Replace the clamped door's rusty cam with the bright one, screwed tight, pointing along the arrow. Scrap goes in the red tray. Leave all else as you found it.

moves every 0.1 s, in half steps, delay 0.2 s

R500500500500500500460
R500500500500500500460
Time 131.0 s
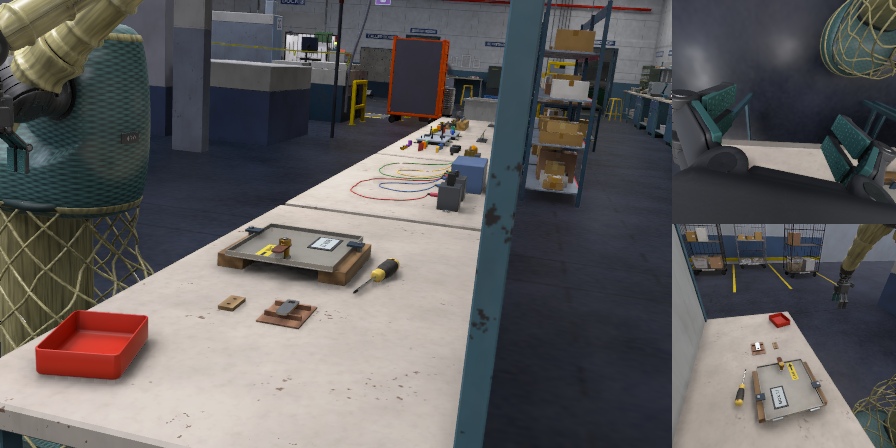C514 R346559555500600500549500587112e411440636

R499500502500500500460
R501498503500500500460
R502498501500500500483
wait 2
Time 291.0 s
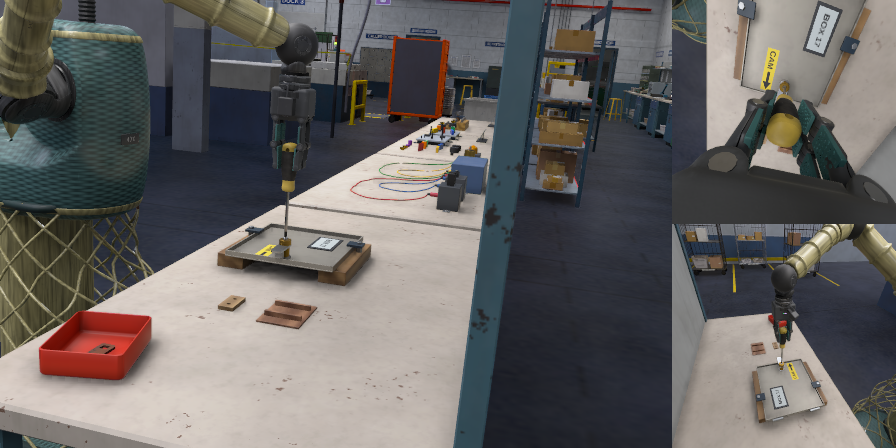C514 R481548599500600500594500466031e372451567

hold
R500500500
R502490501
R502486501500472500500e496510489
R500490500500432500500e497528477
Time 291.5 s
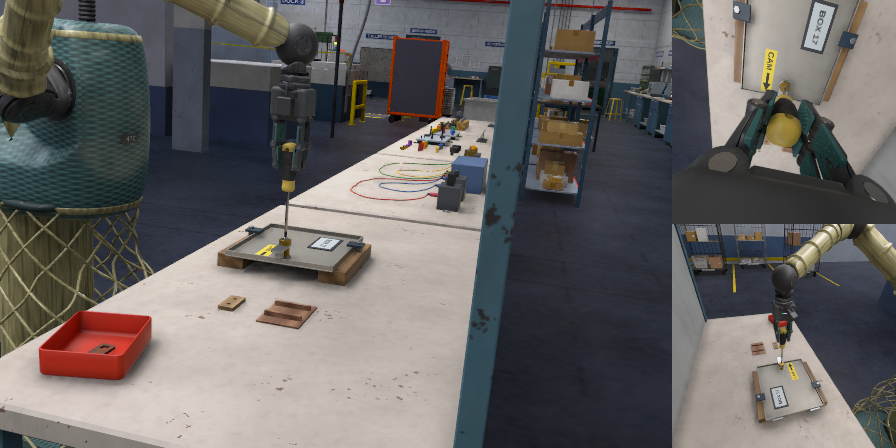C514 R481548599500600500594501465031e372451567

R498498499500406500500e499538469
R503502499500396500500
R502500501500394500500e502540472
R501500503500392500500e502544470
R499500502500390500500e502542472
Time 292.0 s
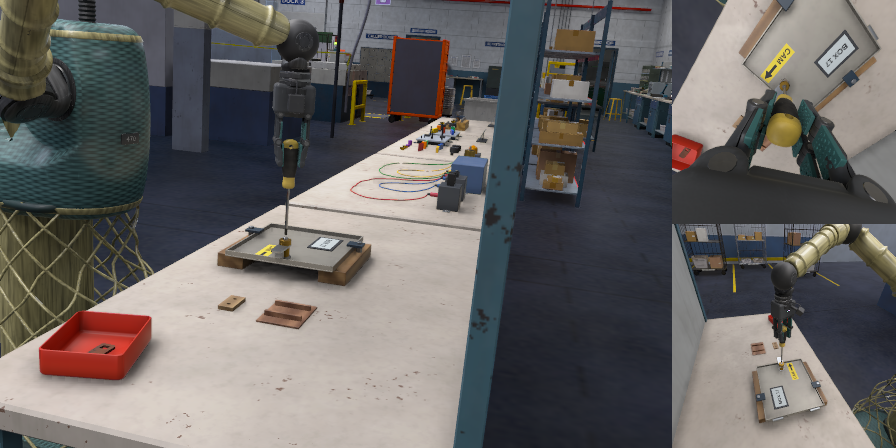C514 R481546598500600500593500536031e371460560

R500500500500392500500
R501502503499392502500e502536481
R501498503499392502500
R499500502502392501500e502536481
R500498500502394501500e500534480
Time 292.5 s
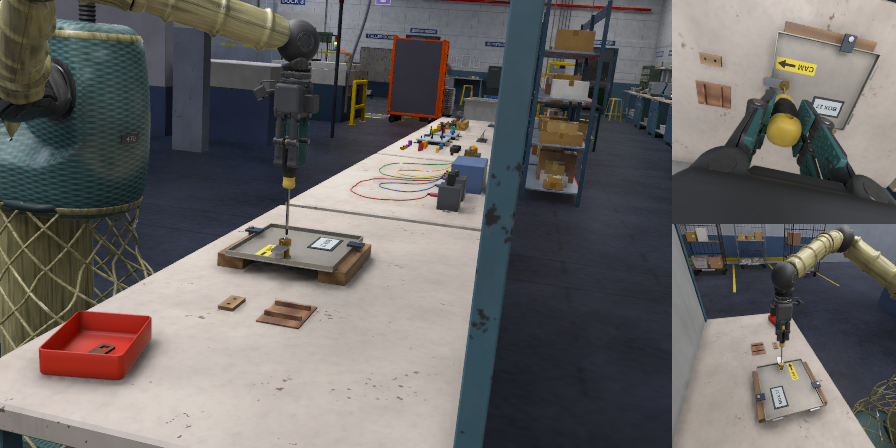C514 R481546599500600499517501598031e372470554

R500502500500396500500
R501502503500398500500e502530486
R500500504500396500500
R499500502500396500500e501530487
R500498500500396500500
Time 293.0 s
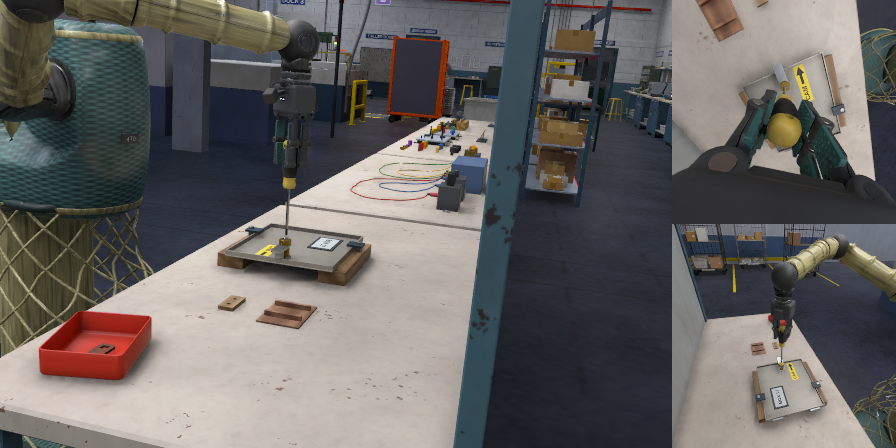C514 R481546599500600499428501569031e372478550

R500500500500396500500e500526489
R499498502500398500500e501530487
R499500502500396500500
R500500500500396500500e501524492
R499500502500396500500
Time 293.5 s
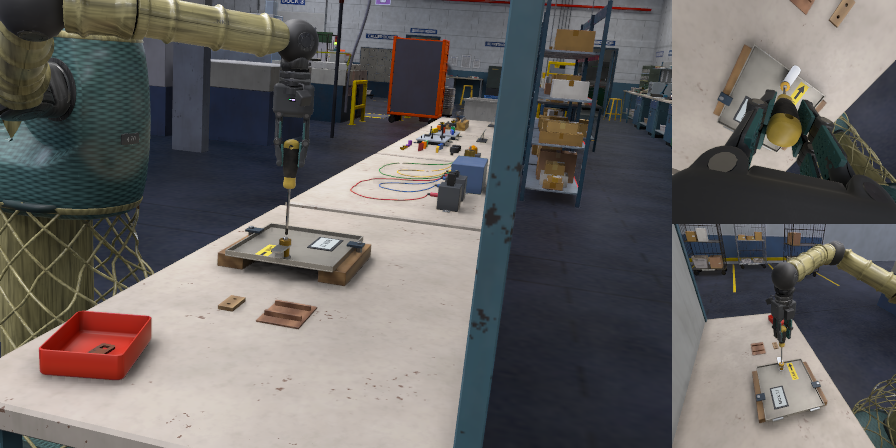C514 R481546599501600500402501479031e372485547

R499502502499398502500e503524493
R500498500499402502500
R500500500502422501500e502520495
R500500500502460501500
R500500500500488500500
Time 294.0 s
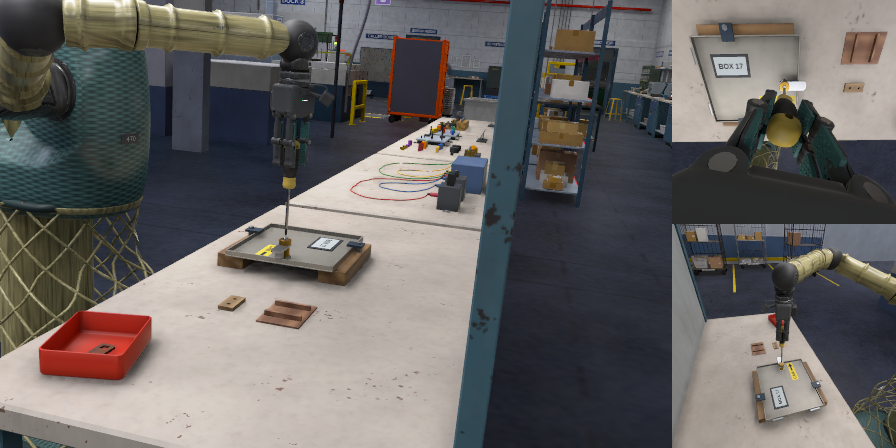C514 R481546599500600500459500409031e373491545

hold
hold
hold
R499504502
R499508502
